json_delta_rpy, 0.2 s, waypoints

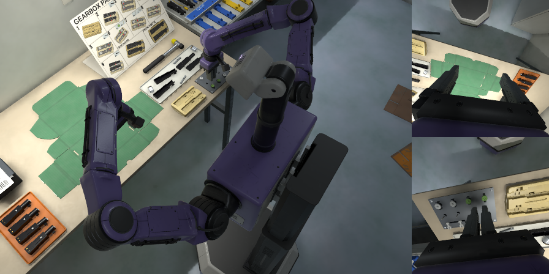R 452 -337 53, 0 0 -100, 11 99 0, 11. L 427 190 310, 0 0 -100, 0 100 0, 94. Base. Camera -108 499 1260, 29 -41 -86, -82 -57 0

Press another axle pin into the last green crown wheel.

{"right": {"position": {"x": 18.6, "y": -28.3, "z": -2.9}, "rotation": {"roll": 0.0, "pitch": 0.3, "yaw": 0.0}}, "left": {"position": {"x": 0.4, "y": -0.3, "z": -0.3}}}
